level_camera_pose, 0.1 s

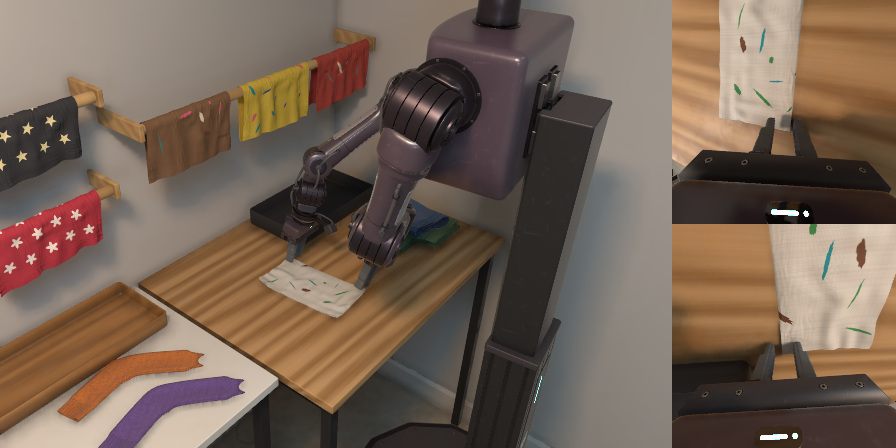R -87 1002 1389, -22 98 4, -54 -8 -84, 26. L 96 999 1269, -35 92 -17, 50 34 79, 26. Base. Camera 1822, 1 54 84, 100 -3 0
R478750597478598504446492416026 L524750567465592483550534579026 B500500500

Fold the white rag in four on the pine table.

R479747597 L524747567464592483550534580026
